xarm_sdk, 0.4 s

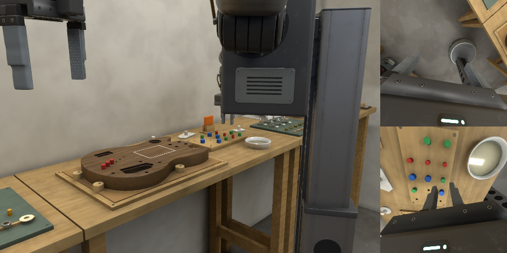R 210 -577 106, 0 0 -100, -98 21 0, 29. L 321 460 404, 0 0 -100, 0 -100 0, 110. Base. Camera 33 863 443, 23 -94 -24, -97 -23 -1
right.set_servo_cartesian([209.9, -577.0, 105.7, 179.8, 0.2, -102.2])
right.set_gripper_position(226)
left.set_servo_cartesian([321.1, 460.3, 403.6, 180.0, 0.0, 0.0])
left.set_gripper_position(850)
base.move(0.0, 0.0, 0.0)

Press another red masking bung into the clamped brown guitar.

right.set_servo_cartesian([186.8, -612.5, 72.1, 179.8, 0.0, -102.2])
left.set_servo_cartesian([321.6, 460.3, 403.2, 180.0, 0.0, 0.0])
